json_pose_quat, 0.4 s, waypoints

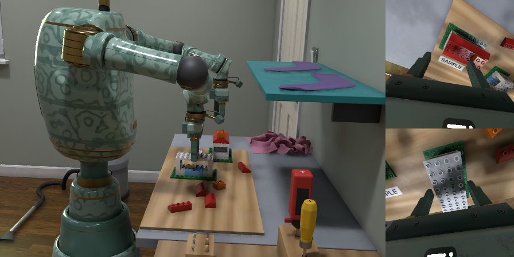R 361 -3 86, 0 0 -100, -3 -100 0, 74. L 440 271 159, 0 1 -100, 24 -97 -1, 78. Base. Camera 432 -1426 551, -6 97 -25, 100 6 2
{"right": {"position": [0.361, -0.003, 0.086], "rotation": [0.001, -1.000, 0.014, -0.002], "gripper": 0.074}, "left": {"position": [0.440, 0.271, 0.159], "rotation": [0.006, -0.993, -0.119, -0.003], "gripper": 0.078}, "base": [0.000, 0.000, 0.000]}

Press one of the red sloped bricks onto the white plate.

{"right": {"position": [0.358, -0.036, 0.114], "rotation": [0.001, -0.997, 0.076, -0.006], "gripper": 0.070}, "left": {"position": [0.449, 0.223, 0.157], "rotation": [0.007, -0.993, -0.118, -0.003]}}
